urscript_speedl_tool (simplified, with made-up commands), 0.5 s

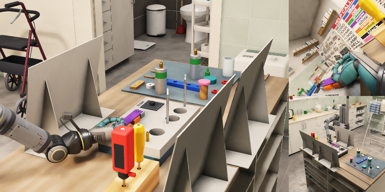R -85 586 1202, 44 -11 89, 90 0 -44, 0, tips 15 32 90, 16 44 91, 6 37 54. Base. Camera 689, -1 39 92, 100 1 0

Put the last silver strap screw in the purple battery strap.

speedl(in_tool([-0.009, 0.002, -0.001, -0.01, 0.00, 0.00]), a=5)
rq_move(255)
set_thumb([0.000, 0.000, 0.000])
set_index([0.000, 0.000, 0.000])
set_middle([0.000, 0.000, 0.003])
set_base([0.000, 0.000, 0.000])
